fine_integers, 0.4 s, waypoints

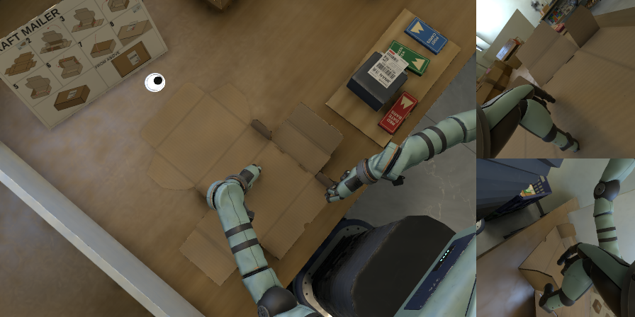R 352 -84 77, 39 -2 -92, 7 100 1, 26, tips 13 13 90, 13 66 92, 5 37 62. L 539 42 13, 0 0 -100, -8 100 0, 52, tips 13 5 105, 13 -83 105, 5 -36 63. Base. Camera 413 255 1422, 13 -17 -98, -77 -64 0
35153,-8418,7718,956,27391,-117,2571,1300,1281,9048,1314,6571,9151,548,3652,6209,53934,4215,1301,-1326,31344,-15,5171,1266,452,10467,1267,-8329,10526,547,-3629,6268,0,0,0

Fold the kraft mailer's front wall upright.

36299,-8410,4634,1017,27057,-222,1813,1398,1818,8997,1419,5986,9053,575,3640,6213,53882,4322,547,-1359,31377,-20,3776,1351,-431,10543,1268,-7728,10727,481,-3619,6298,53,54,0
